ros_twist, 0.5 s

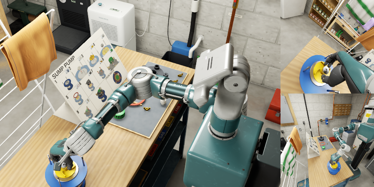R 564 127 147, 0 -2 -100, 100 -8 0, 32, tips 15 23 124, 24 70 125, 6 70 125, -9 40 64, -21 39 58. Base. Camera -15 620 1194, 33 -64 -70, -89 -45 -1

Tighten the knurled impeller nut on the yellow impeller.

twist: {linear: {x: 0.001, y: -0.004, z: -0.001}, angular: {x: 0.00, y: 0.02, z: 1.78}}
gripper: {position: 0.032}
thumb: {thumb_x: 0.000, thumb_y: 0.000, thumb_z: 0.000}
index: {index_x: 0.000, index_y: 0.000, index_z: 0.000}
middle: {middle_x: 0.000, middle_y: 0.000, middle_z: 0.000}
ring: {ring_x: -0.002, ring_y: 0.000, ring_z: 0.002}
little: {little_x: 0.000, little_y: 0.000, little_z: 0.002}
cmd_vel: {linear: {x: 0.000, y: 0.000}, angular: {z: 0.000}}
